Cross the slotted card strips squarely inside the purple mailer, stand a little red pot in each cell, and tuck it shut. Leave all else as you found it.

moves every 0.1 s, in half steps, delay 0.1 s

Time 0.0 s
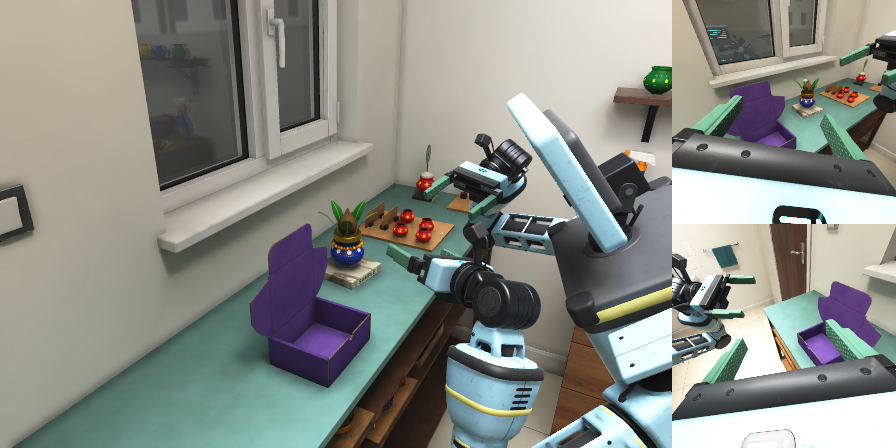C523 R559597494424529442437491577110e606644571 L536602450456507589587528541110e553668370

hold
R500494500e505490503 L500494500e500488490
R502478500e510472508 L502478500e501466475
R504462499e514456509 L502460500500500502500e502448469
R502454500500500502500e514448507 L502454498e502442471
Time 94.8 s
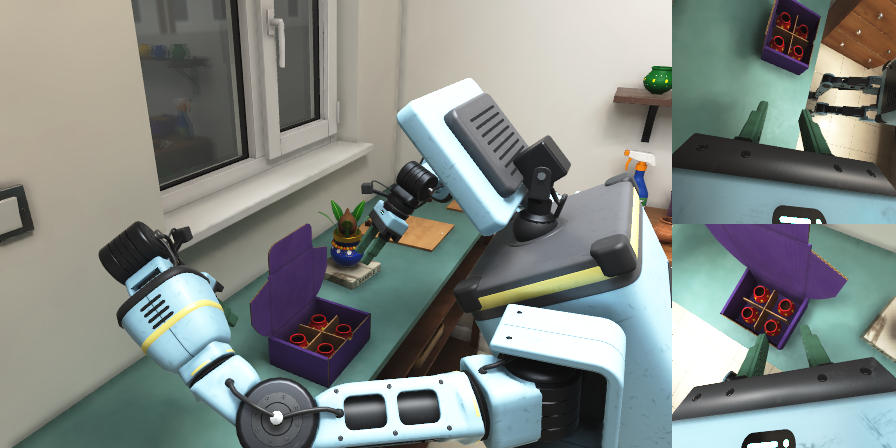C523 R514635511445582485473500596046e606599565 L451626433543582539585478452044e482612370

R484496528503464498500 L508506534493528500500e500450553
R484496528502464499500 L507510540495522503500e504468551
R485498527501464497500 L506518550498510508500e503476533
R484496528502464496500 L503522558503500514500e502488515
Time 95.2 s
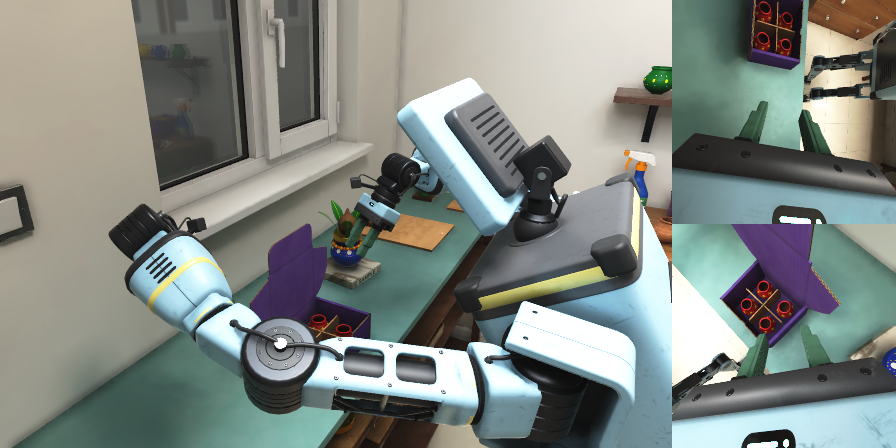C523 R510635517453584472449500586046e605602565 L453628441549584525575475438044e483603380

R482498529503464498500 L501528562510490517500
R479500533503466498500 L501530566514484520500
R473504538503466498500 L502528559515482519500
R468504544503464498500 L504522551514484517500
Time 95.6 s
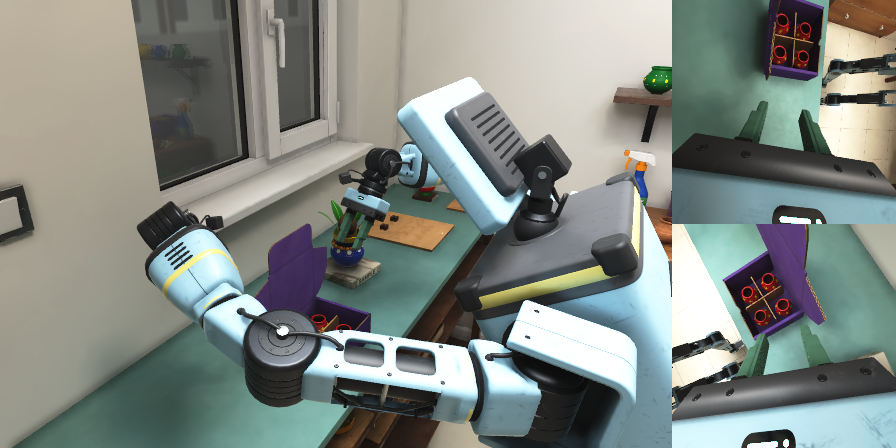C523 R506634524463585463428500570046e598603563 L453634455535587534581490443044e482606379

R462508547503468498500 L504514535511488512500
R463510544503474498500 L503508521507492505500
R472510535502480499500 L501504511504496502500
R481506523503488501500
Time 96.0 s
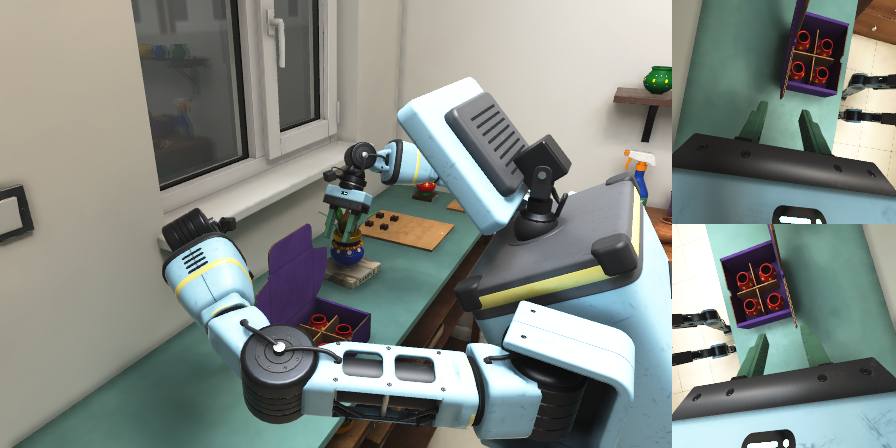C523 R498636533474586457414500552046e587605558 L454636462526587543586500449044e482608377

R489502513
R496500505
R498500501500500500500
R500500500
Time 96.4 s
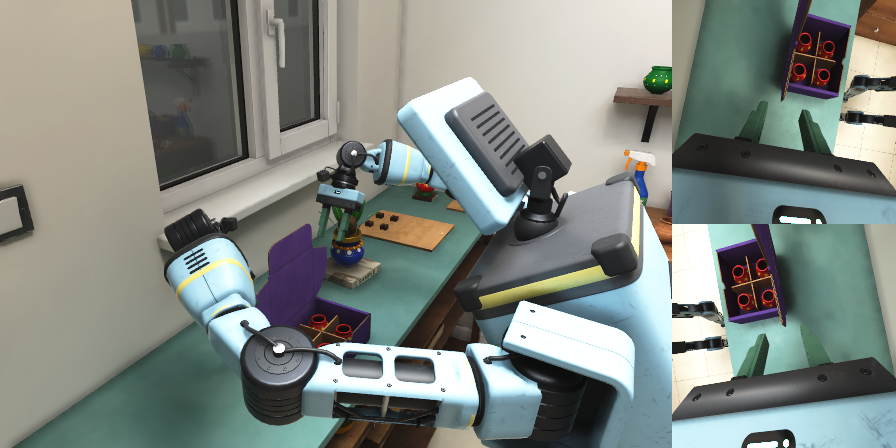C523 R497637536475587457413500549046e585605557 L454636462525587543586500449044e482608376

hold
hold
R500506496500502500485 L500508504500500500486
R497516490500504500500 L503520510
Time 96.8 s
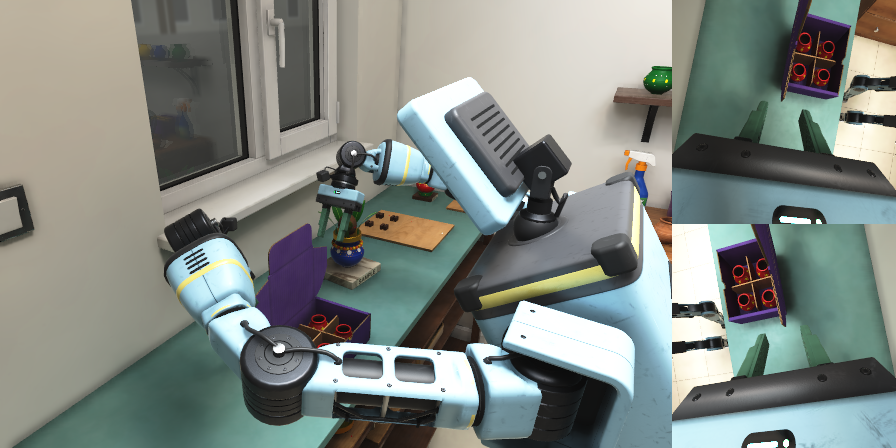C523 R496637535475587457413500549036e585605557 L454637462525587543586500449035e482608377

R493532483500506500500 L506536519499502498500
R492544477500506500500 L510546526
R488550475500504500500 L514552529
R486548476 L515550526
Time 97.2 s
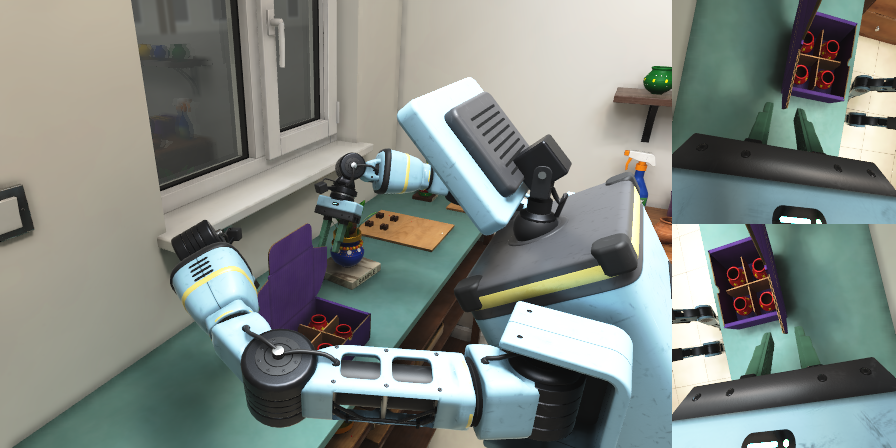C523 R495645531474587457415500552031e585609557 L456646467526587543586499449030e482613380

R489538481 L511540519
R492524486 L507526512
R496512493 L503510505
L501502502
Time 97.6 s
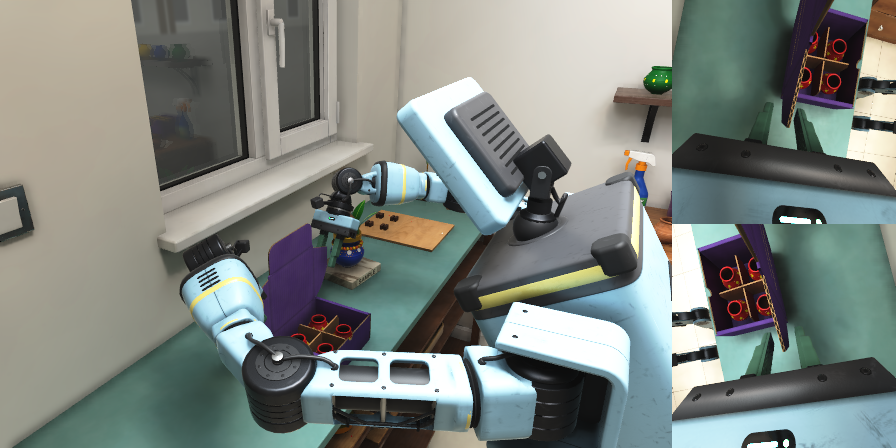C523 R493652528474587457415500552031e584612556 L458652470526587543586500449030e482616381

L500500500
R501498502500500500470 L500500500500500500470
hold
R500500500
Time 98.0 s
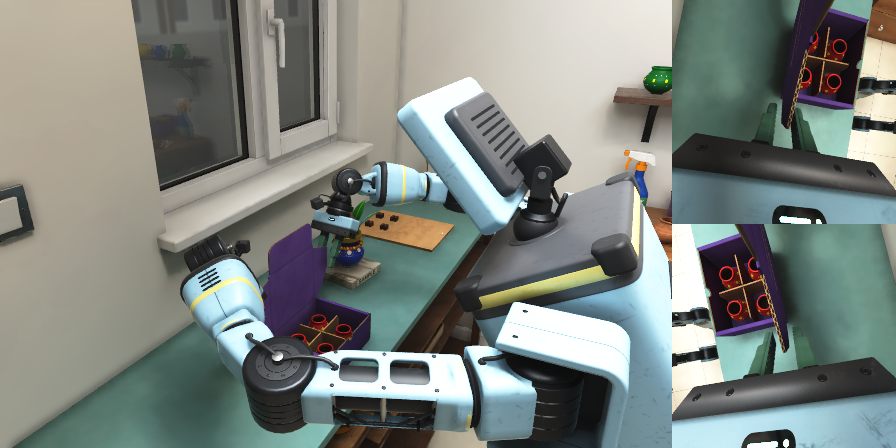C523 R493651528474587458415500552011e584612556 L458652470526587543586500449007e482616381

hold
hold
hold
R502500499500504500500 L502500499500496500500
R502500496500510500500e513492506 L503500498500490500500
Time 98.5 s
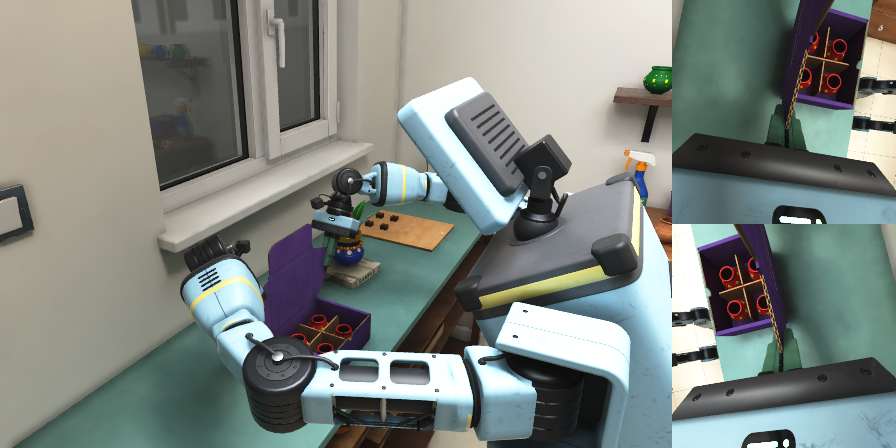C523 R493651528474587458415500553002e584612557 L458652470526587543586500449002e482616381

R504500495500518500500 L507500496500482500500
R508500493500524500500 L509500495500476500500
R509500492500530500500 L511500496500470500500e499490466
R510500490500534500500 L514500497499464498500
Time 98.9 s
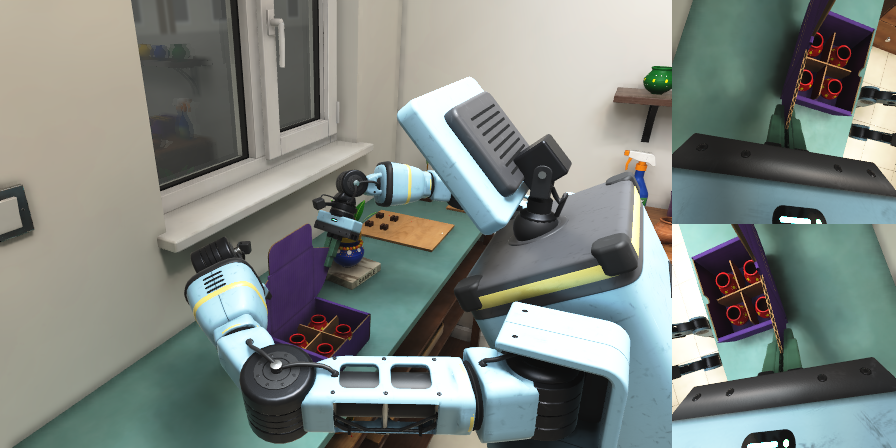C523 R494651527467587462424499565002e589610559 L460652469519587546593500462002e482615374

R509500488500536500500 L516500496499462498500
R509500488500536500500 L517500497499464498500
R507500489500536500500 L515500498500464500500
R506500487500534500500e508480502 L516500500500462500500
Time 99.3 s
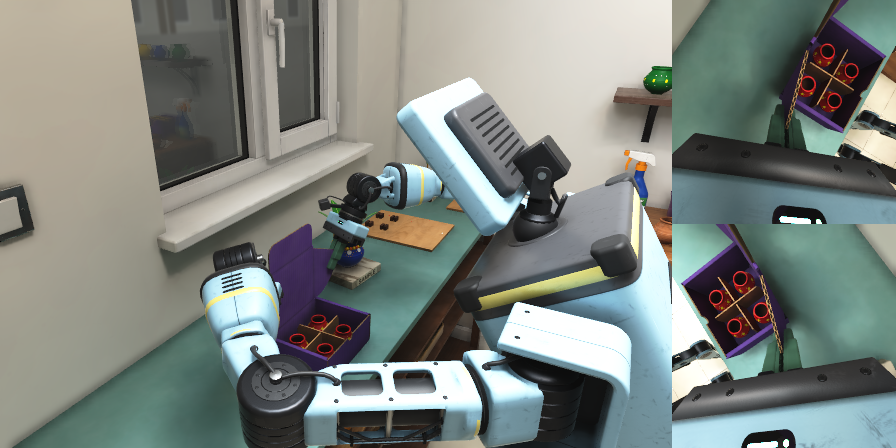C523 R496651524458586472444499583002e594608561 L463652468506586550599500489002e482614367

R506500487499534498500 L514500501499462498500
R505500485499536498500 L515500503499464498500
R504500486500536500500 L515502503499464498500
R503500485500536500500 L516502504499464498500
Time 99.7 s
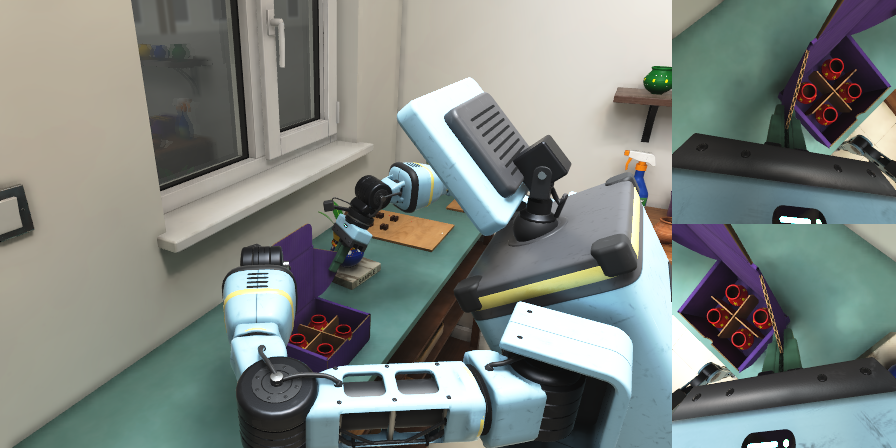C523 R498652522452586484468500595002e595604561 L466652469491586550598500517002e483612366

R503500485500536500500 L515502505499462498500
R501500486500536500500 L515502505499462498500
R501498486500534500500 L513502506499464498500
R498498485500534500500e479484487 L514502508499464498500
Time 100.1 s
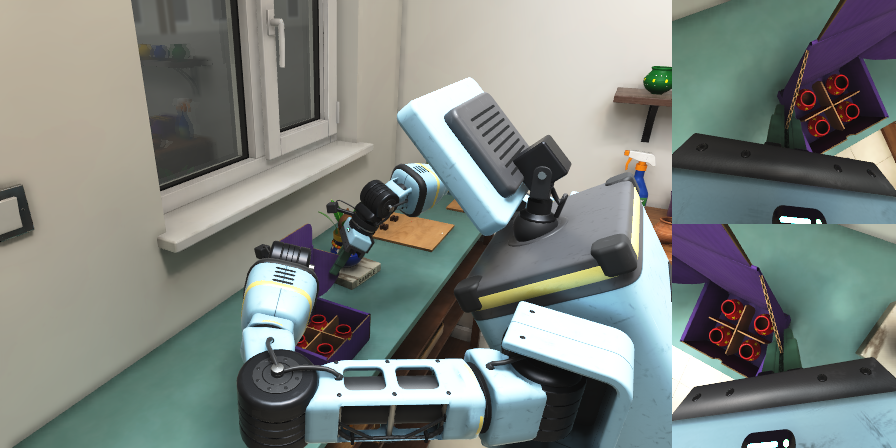C523 R498652518450586498495500600002e591602560 L469652470478586545590500544002e482610369

R498500485500536500500e475482484 L512502509497464499500
R497500486500536500500e470482480 L512502509497464499500
R496500484500536500500e467490479 L512502509499462498500
R496500484500534500500e466492478 L512502509499464498500
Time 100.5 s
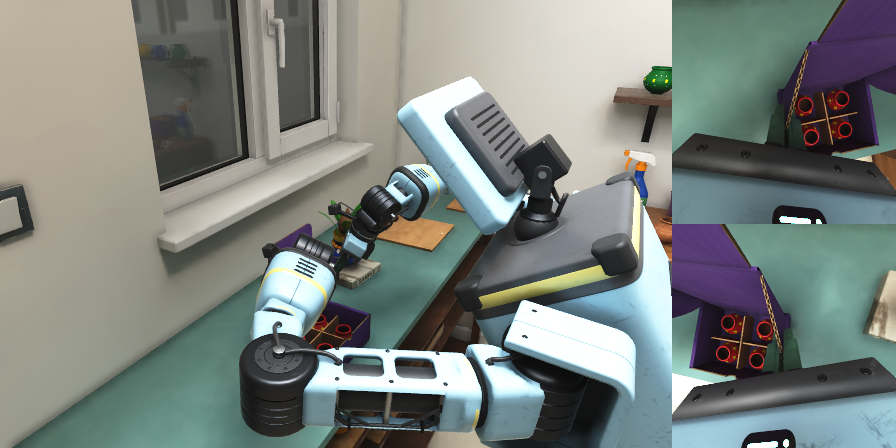C523 R498652515451586511522500598002e585599556 L472652472466586537574500568002e482608376

R497500486500532500500 L510502510500466500500
R497500486501532502500 L510504510501466502500
R501504486503526510500 L511506507504474507500
R505508488507518517500 L513510502508482514500
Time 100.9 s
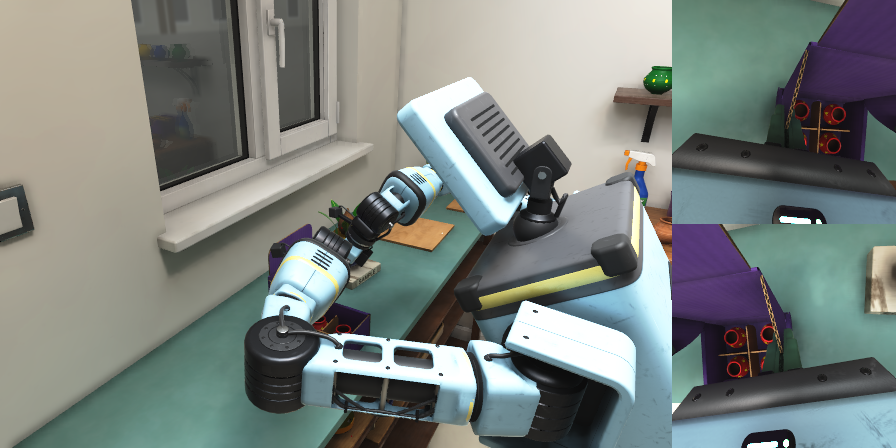C523 R497652512454585524545500589002e579597551 L475653474456585528554500584002e482607383

R512514489513510523500 L516516496512490521500e500508504
R515518489516504528500 L517520493515496526500e499510494
R516520491517500530500 L516522491517498530500
R516522491517500530500 L516524491515498530500
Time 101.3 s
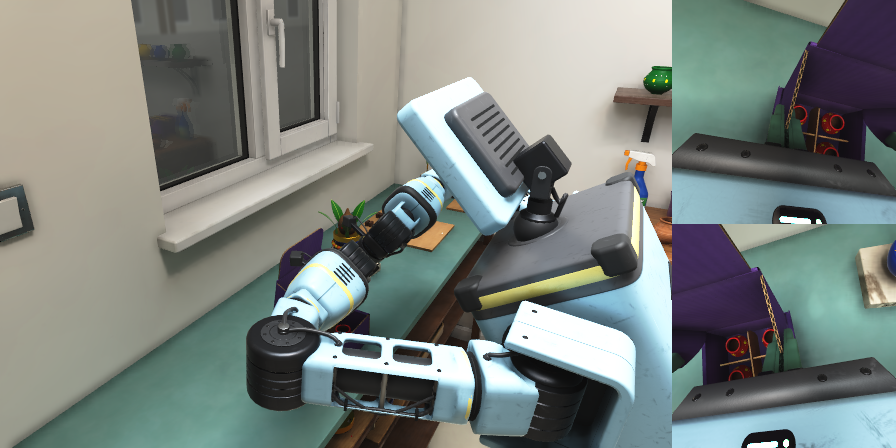C523 R500655510440572535551500586002e578600551 L478655473440573534548499588002e482610383

R514524492518500531500 L514526492516500532500
R514524492518500531500e484530493 L512526493515500530500
R510522494516500528500e482528489 L510524494513500527500e501522513
R508518493513500523500e482526489 L509522495511500524500e504478530
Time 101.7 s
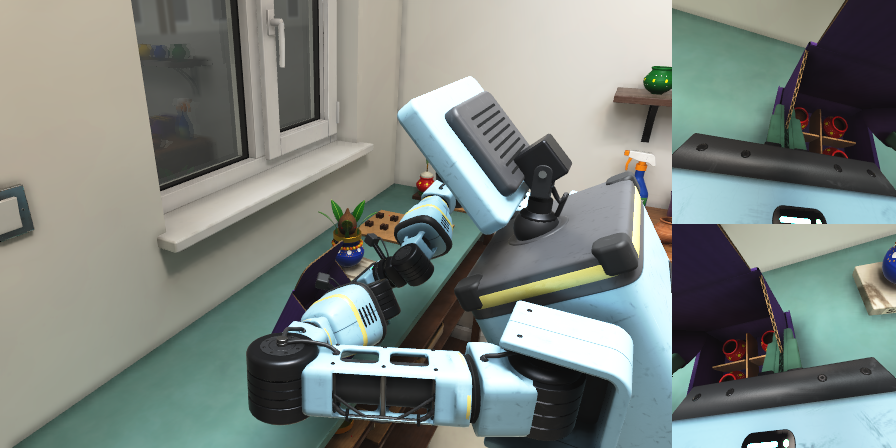C523 R503660508426550544551500586002e575607550 L481660471425551542548498588002e482617384

R506512494507500517500e487512489 L508516498507500517500e505444541
R503508498506498510500e487494489 L503510498504500511500e509438541
R501502497e493488492 Le507460528
R501500497e498496497 L497502499
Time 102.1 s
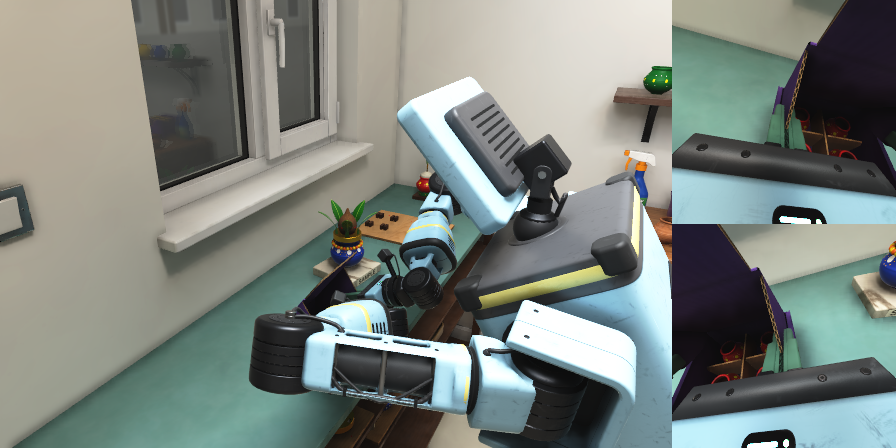C523 R504662508420539546550501586002e572607547 L482663470420539546549498587002e484606391

R499500498498500501500e499498498 L497502499498498501500
R499500498
hold
hold
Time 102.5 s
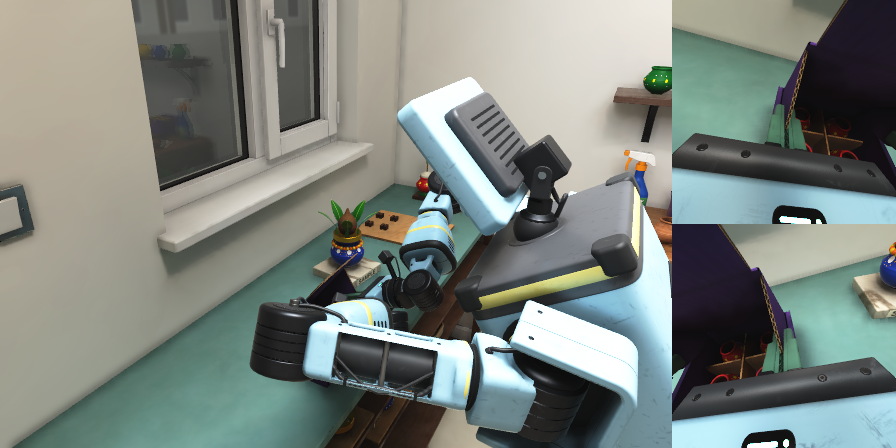C523 R504662508420538547551501586002e572607547 L482663470420539545549498587002e484606392

hold
R503498498500500500514
R514498492
R526496485
R536490479501496497500
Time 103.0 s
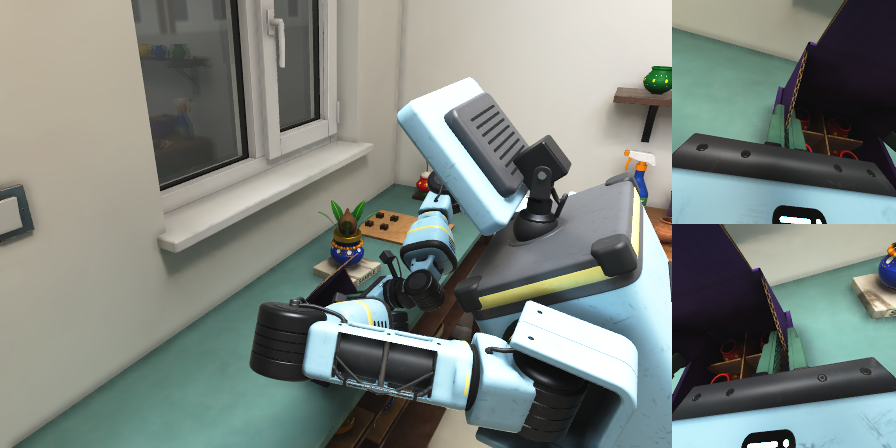C523 R506662506420538547551501586016e571607547 L482663470420539546549498587002e484606392

R542480476501492495500
R538464478503488489500e514462508
R530448483504482484500
R518434487505476481500e549424525
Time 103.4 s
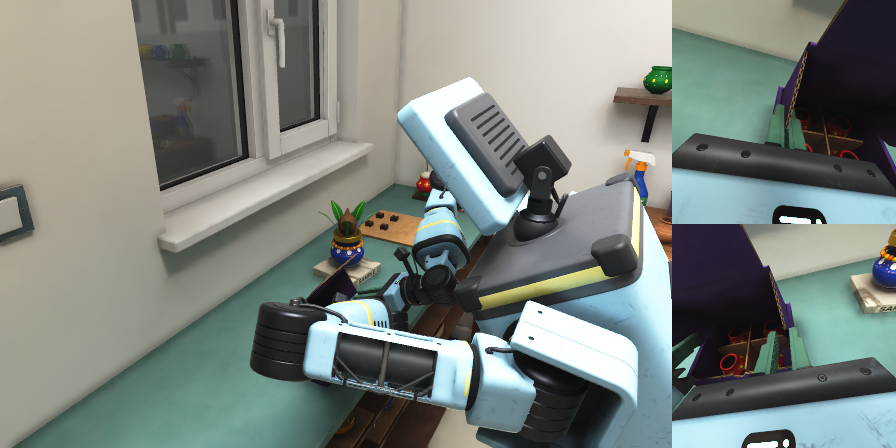C523 R515656502419542541544496590016e575600549 L482663470420539545549499587002e484606392

R511424491506472478500e564416523
R508420493509470479500e573422523
R509424495509470479500e576434521
R508430493508470482500e571452519
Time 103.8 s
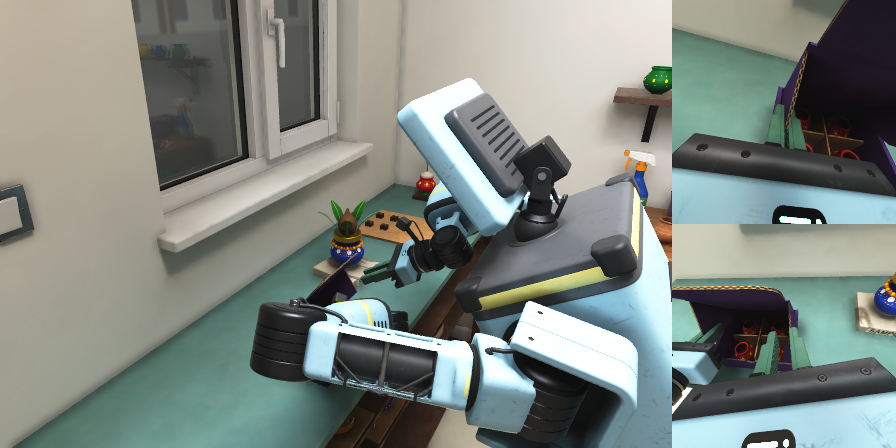C523 R517640500420553527523486596016e590584553 L482663470420539545549499587002e484606392

R508438493509468483500e560482521
R506448494509468483500e547506522
R504456495512470484500e533510518
R501464495513470486500e524510514
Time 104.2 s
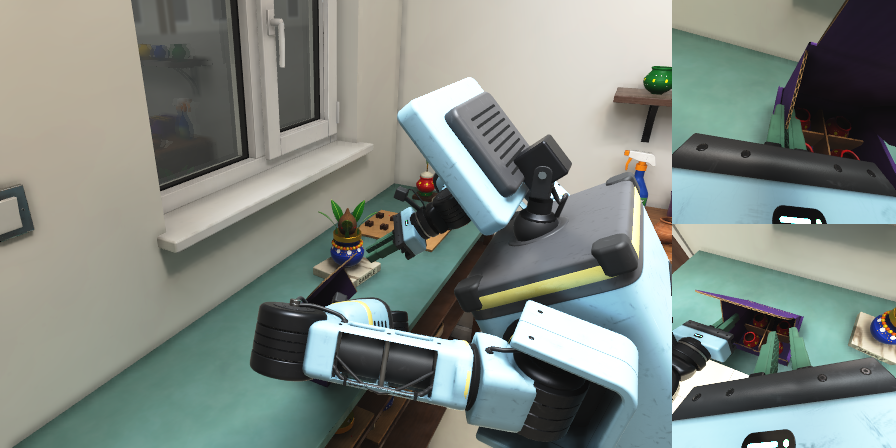C523 R519627498423562512497478597016e601582558 L482663470420539545549499587002e484606392

R499470494511468487500e518512511
R499476494511468487500e514508508
R497478495514468488530e510496501
R493480495514470488500e502490496
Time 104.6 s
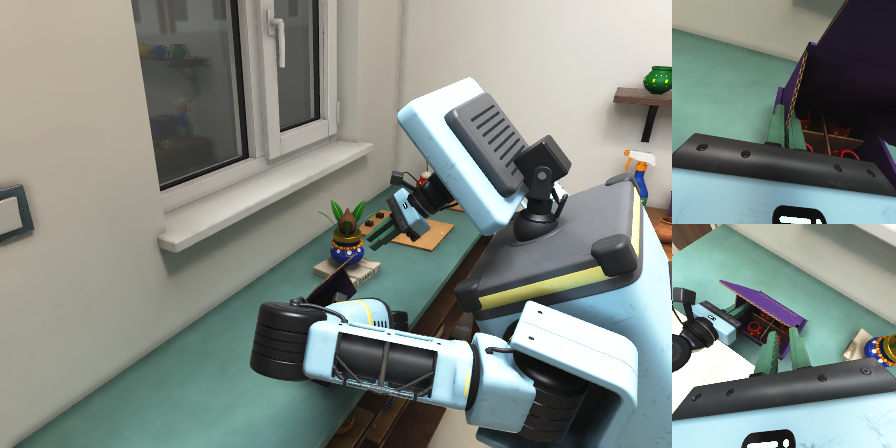C523 R519620497428569500472471592016e604583559 L482663470420539545549499587002e484606392

R488484495514470488500e493490492
R483486494514470488500e486492492
R475486493513470486500e477492488
R464490493513470486500e465492483
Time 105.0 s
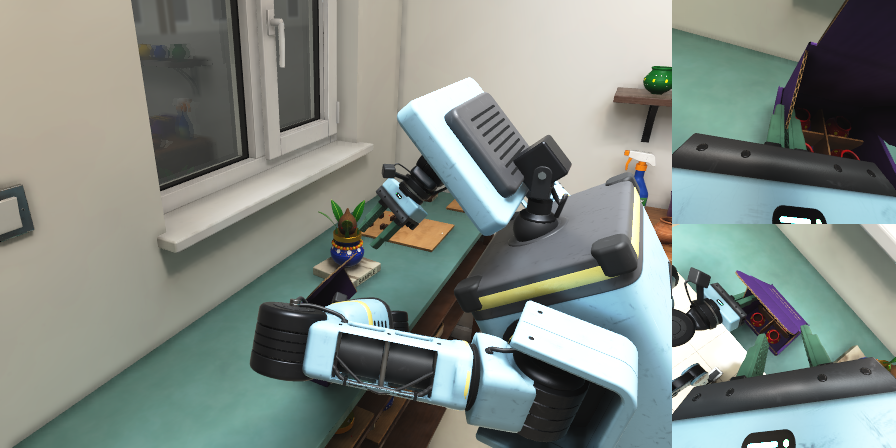C523 R516616495436576492449466579046e601581557 L482663470420539545549499587002e484606392

R453496495513470486500
R442508496514470485500
R434518497514470485500
R430526499513472486500
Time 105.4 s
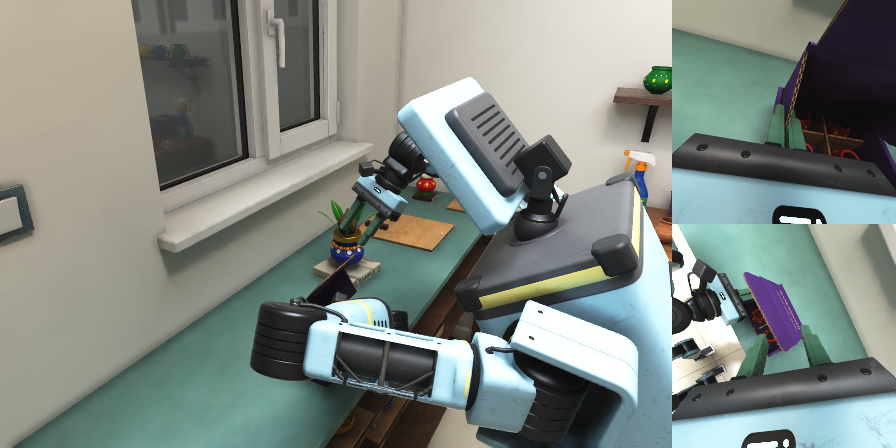C523 R505617494448584486429466562046e589581552 L482663470420539545549499587002e484606392

R436528500510478490500
R454524501508484493500
R472516500505490497500
R487508501502496499500
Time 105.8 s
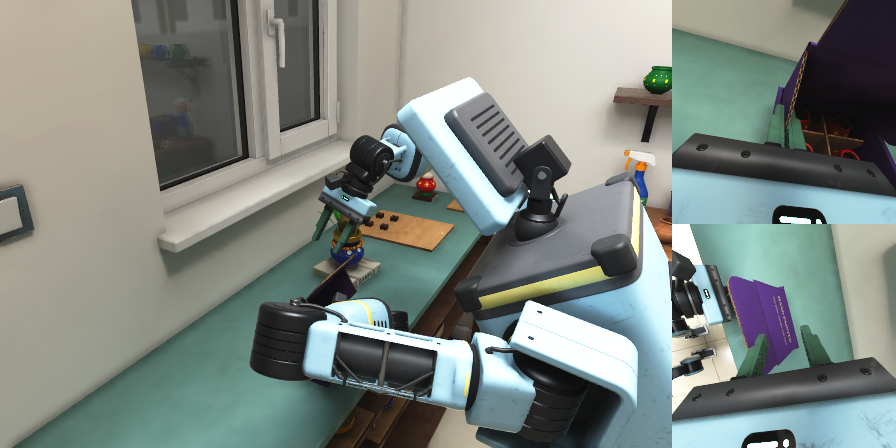C523 R493622494457589485418468548046e579584546 L482663470420539545549499587002e484606392

R494502501
R498500501500500500500
hold
hold
R505506497
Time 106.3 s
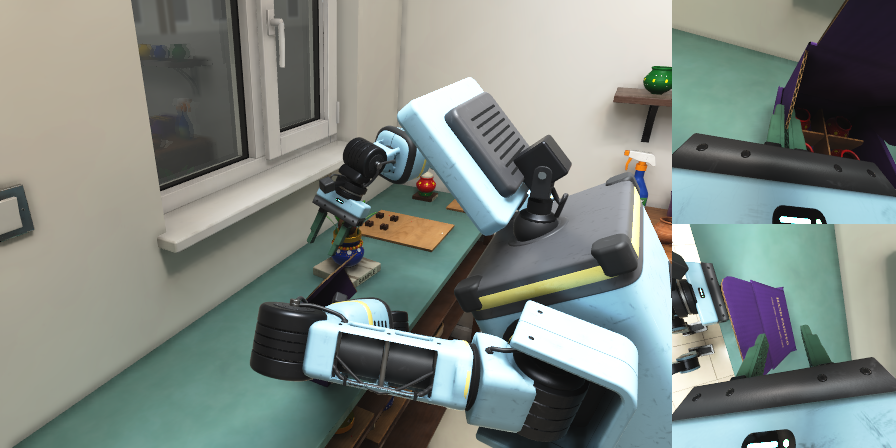C523 R492622494457589485417468547046e578585546 L482663470420539545549499587002e484606392

R510512494
R517520490501498502500
R524526486
R529530486
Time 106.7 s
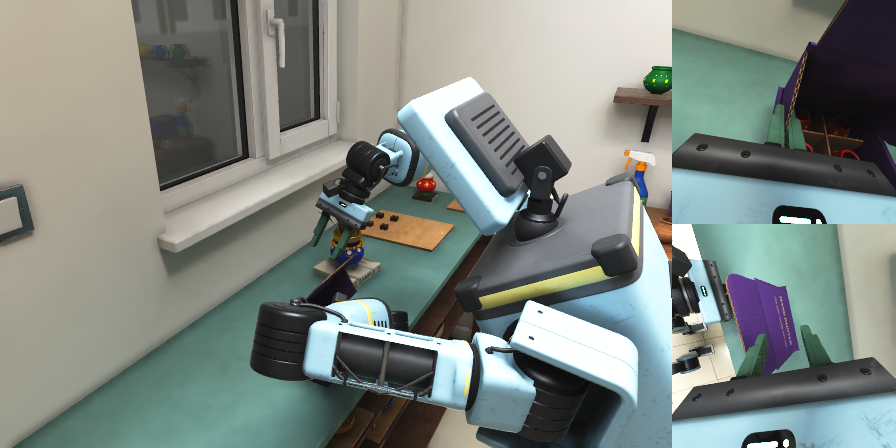C523 R495626492456589485417467546046e580586548 L482663470420539545549499587002e484606392

R525532488e508502507
R521536488502498499500
R517540490
R510544497
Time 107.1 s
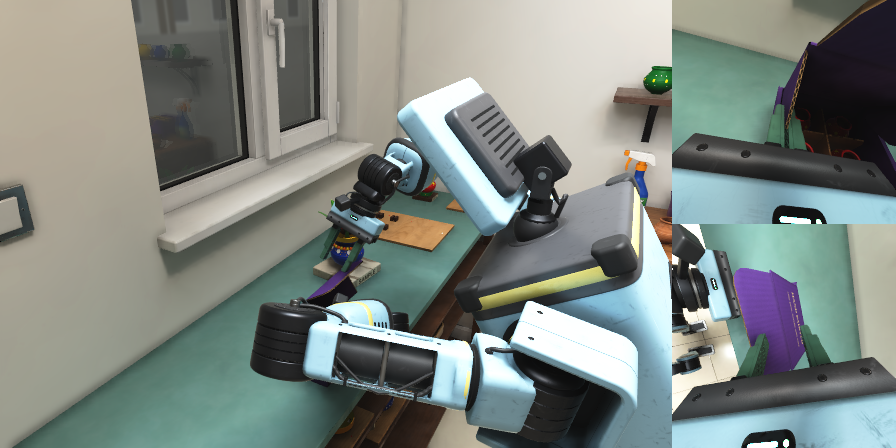C523 R500632489456589485417467545046e581587550 L482663470419538545549499587002e484606392

R504546500
R498542504
R490540506
R486536508
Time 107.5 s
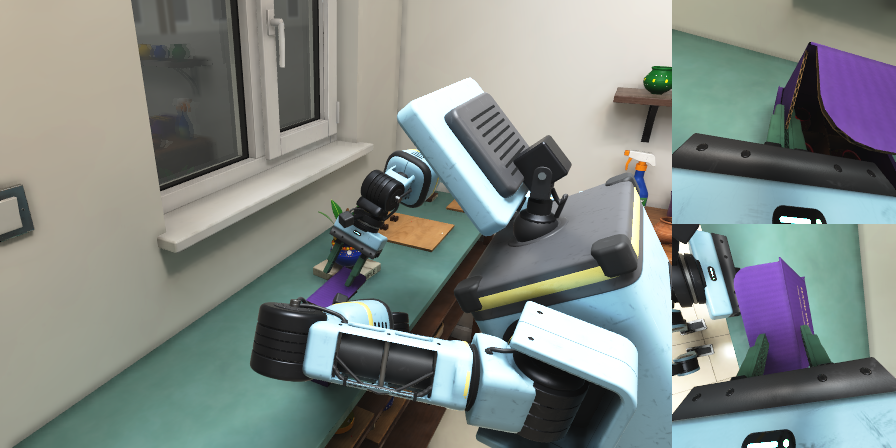C523 R501640489456589485417467545046e581591550 L482663470419538545549499587002e484606392

R483530510
R484522509
R490516506
hold
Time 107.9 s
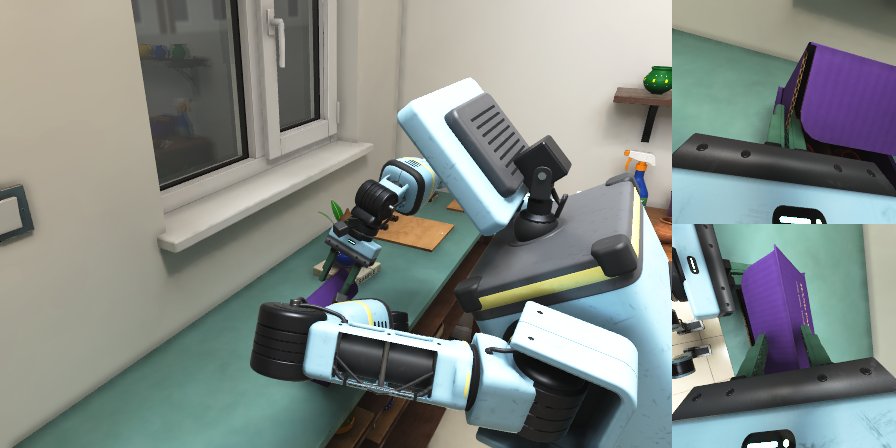C523 R498645491457589485417467545046e579594550 L482663470420539545549499587002e484606392

hold
R498504504500502500491
hold
hold
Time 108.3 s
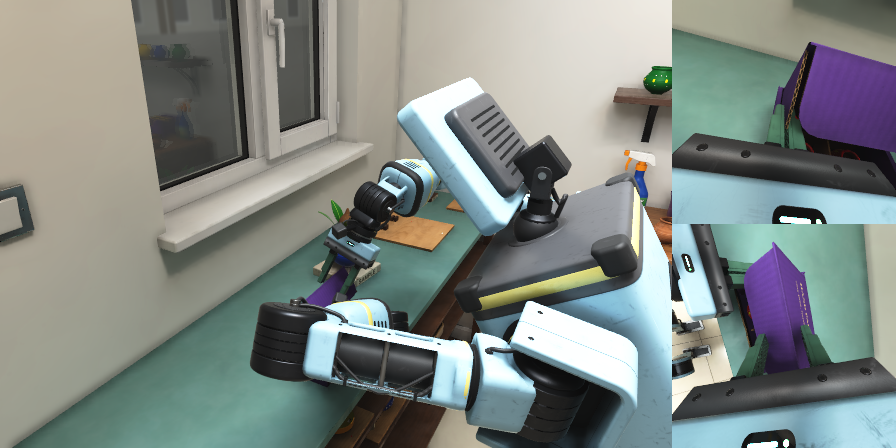C523 R498646491456589485417467546040e579594550 L482663470419539545548499587002e484606392

hold
hold
hold
L500500500499500498513
hold
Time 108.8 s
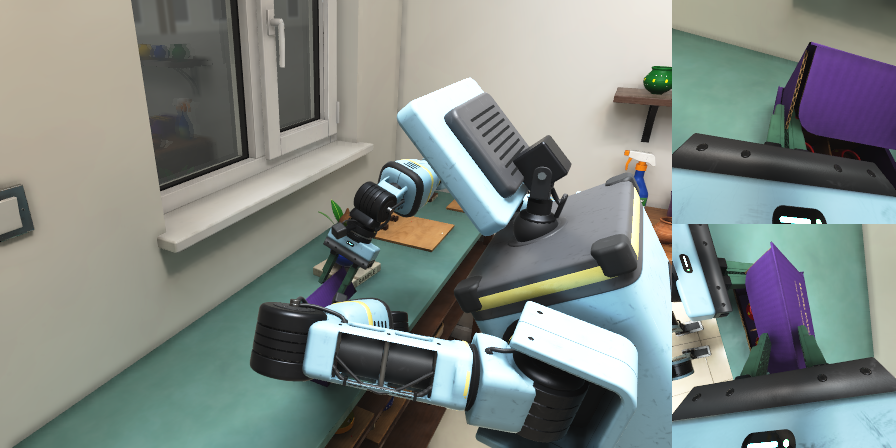C523 R497646491456589485417467546039e579594550 L482663470420539545549499587003e484606392

hold
hold
L505500497
L514500492
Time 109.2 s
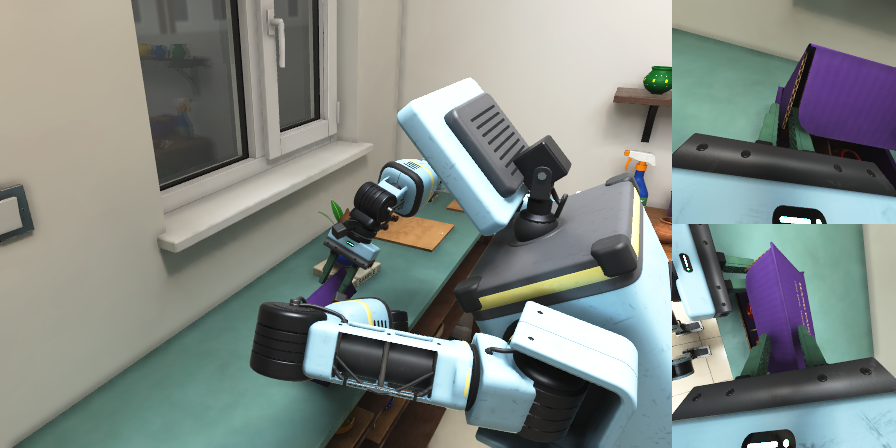C523 R498646491456589485417467546039e579594550 L483663470420539545548499587015e484606392

L530500483
L547498473e502500512
L549494465498502497525
L534488460495504491500
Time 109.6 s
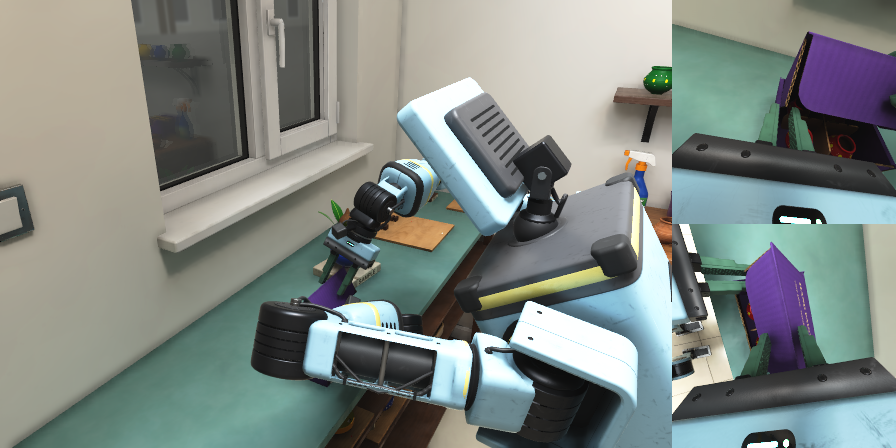C523 R498646491456589485417467546039e579594550 L491662465421541545549499587023e484606393

L509478456490508487500
L485468453485512481500
L472462451482514476500e507440376
L469460453483514475500e519442372
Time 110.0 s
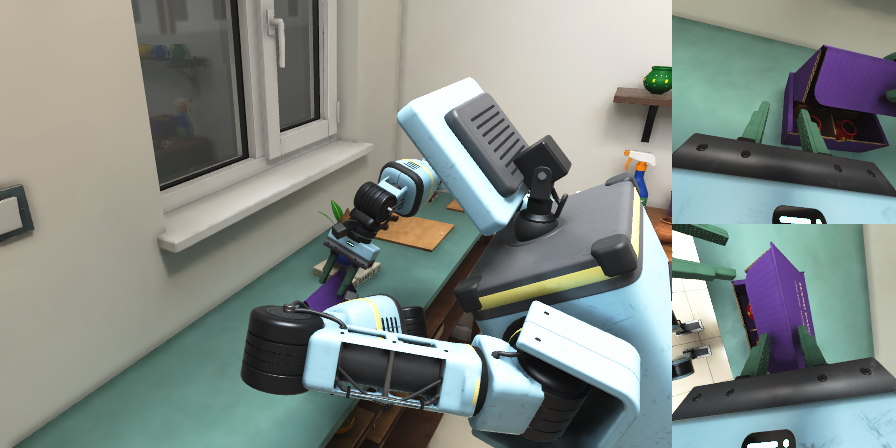C523 R498646491456589485417467546039e579593550 L490656454431555546556501583040e484597373

L474468462485512478500e523458395
L483478475489510485500e519478429
L490486487495506491500e513488463
L494494494
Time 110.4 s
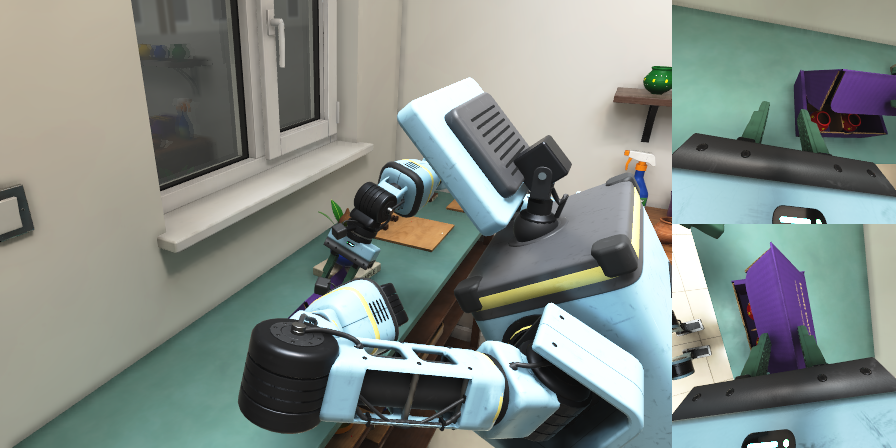C523 R498646491457589485417467546039e579594550 L486650448442567547562500578040e488591356

hold
hold
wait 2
R500506500503500505500
R505512497506500510500
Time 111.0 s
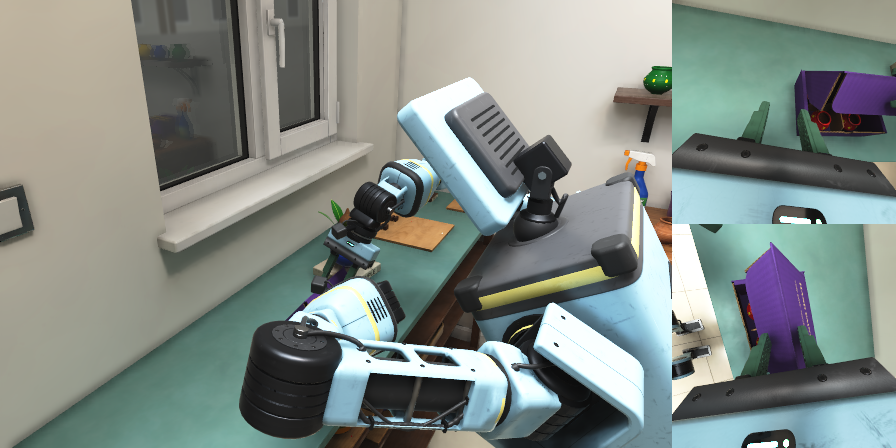C523 R498646491456589485417467546038e579594551 L485650448442567546562500578040e488590355

R513522495511500515500e510492506
R517528493515500522500
R517534490516500528500
R517536490515500530500
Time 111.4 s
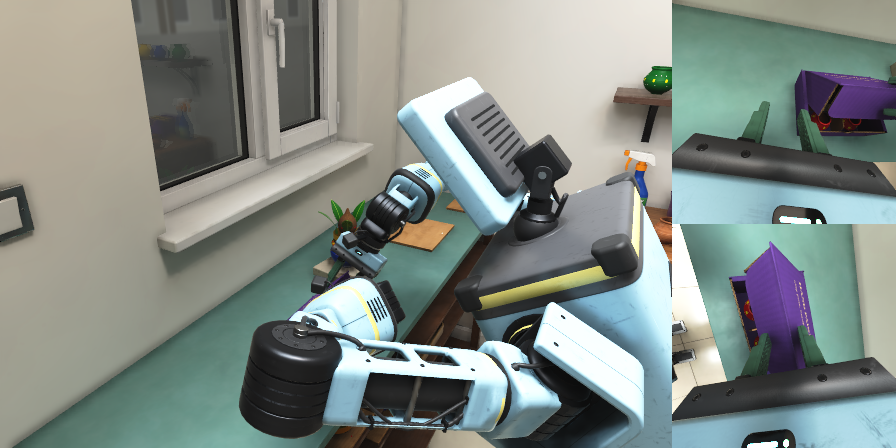C523 R501650490444583493423452542038e581594552 L485650448441567546562500578040e488590355

R516538491516500528500
R516538491515500526500
R514534492509500520500
R512530493503500510505
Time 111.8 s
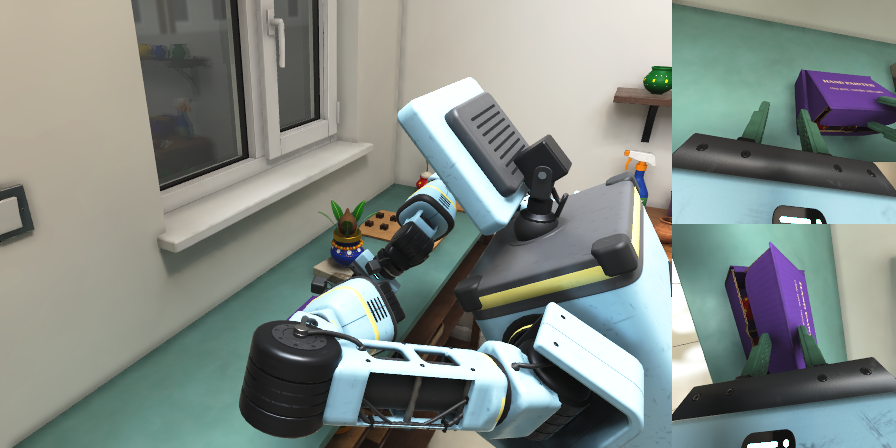C523 R504658488428570501435433536038e580601553 L485650448442567546562500578040e488590355

R510524494496498493500e497504499
R510520494490498478500
R509518495488500475500
R507524496487500477500
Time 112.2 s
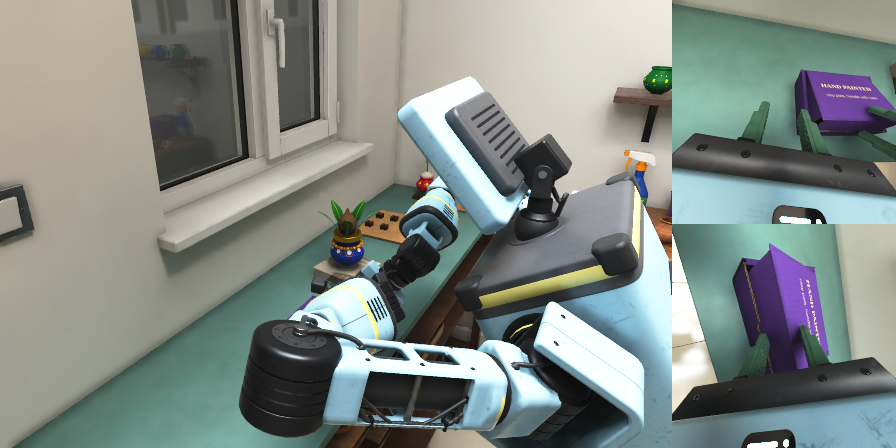C523 R507663486434575497430439538044e580601552 L485650448441567546562500578040e488590355

R507530496491500484500
R505532497
R503532498
R502528499501500502500
